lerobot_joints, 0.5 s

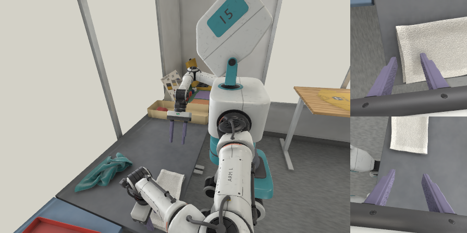R joints 99 36 -100 129 -89 53 7, 319 15 136, 0 48 -88, 100 -6 -3, 59. L joints 75 91 -93 124 85 -72 32, 313 381 27, 0 -10 -99, -1 -99 10, 51. Torso joints 325. Base. Camera 89 689 676, 29 -83 -47, -95 -29 -6
{"right_j1.pos": 98.7, "right_j2.pos": 35.5, "right_j3.pos": -100.0, "right_j4.pos": 128.8, "right_j5.pos": -89.2, "right_j6.pos": 53.3, "right_j7.pos": 7.0, "right_grip.pos": 46, "left_j1.pos": 75.5, "left_j2.pos": 91.4, "left_j3.pos": -93.3, "left_j4.pos": 123.7, "left_j5.pos": 85.5, "left_j6.pos": -71.8, "left_j7.pos": 31.6, "left_grip.pos": 40, "t1.pos": 324.6, "forward.pos": 0.0, "left.pos": 0.0, "turn_left.pos": 0.0}

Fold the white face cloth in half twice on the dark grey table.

{"right_j1.pos": 98.7, "right_j2.pos": 35.5, "right_j3.pos": -100.0, "right_j4.pos": 128.7, "right_j5.pos": -89.2, "right_j6.pos": 53.3, "right_j7.pos": 7.0, "right_grip.pos": 46, "left_j1.pos": 74.1, "left_j2.pos": 89.9, "left_j3.pos": -94.0, "left_j4.pos": 123.8, "left_j5.pos": 84.1, "left_j6.pos": -70.0, "left_j7.pos": 33.4, "left_grip.pos": 19, "t1.pos": 324.5, "forward.pos": 0.0, "left.pos": 0.0, "turn_left.pos": 0.0}
